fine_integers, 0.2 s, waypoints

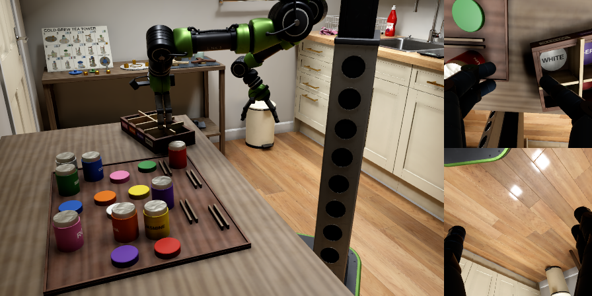R 246 -268 771, -2 -16 -99, 100 -1 -2, 126, tips 0 -75 146, 12 74 147, -12 74 147. L 388 318 932, -3 4 -100, 60 -80 -5, 53, tips 0 35 145, 12 -34 146, -12 -34 147. Base. Camera -155 1281 1308, 32 -86 -39, -94 -35 0
24634,-26822,77053,21611,21349,-1891,12610,0,-7486,14559,1151,7368,14672,-1151,7368,14672,38783,31794,93225,-29370,-9764,191,5254,0,3531,14536,1152,-3435,14647,-1151,-3431,14662,0,0,0

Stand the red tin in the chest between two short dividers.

24606,-26844,77054,21603,21342,-1895,12610,0,-7483,14560,1152,7360,14675,-1151,7360,14675,33098,36480,93176,-29656,-9432,52,5269,0,3513,14542,1152,-3472,14635,-1152,-3375,14683,2,0,-2
